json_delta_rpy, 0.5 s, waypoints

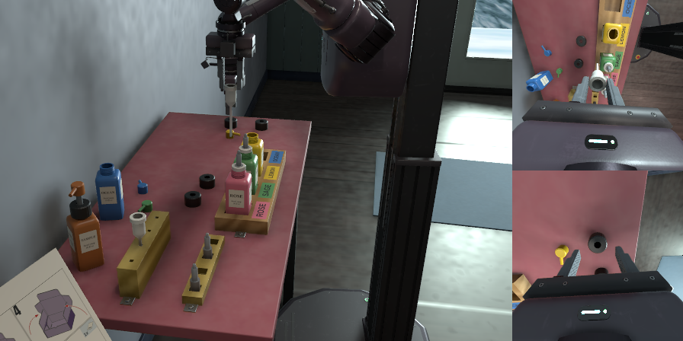R 409 -440 71, 0 0 -100, -10 -99 0, 66. L 361 47 314, 0 1 -100, -100 10 0, 32. Base. Camera 227 1405 762, 5 -89 -45, -100 -6 1

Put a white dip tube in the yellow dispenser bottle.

{"right": {"position": {"x": -0.1, "y": -0.3, "z": -0.1}}, "left": {"position": {"x": -46.1, "y": -76.4, "z": -7.4}, "rotation": {"roll": -0.3, "pitch": 0.2, "yaw": 0.0}, "grip": 0.22}, "base": {"forward": 0.0, "left": 0.1, "turn_left": 0.0}}
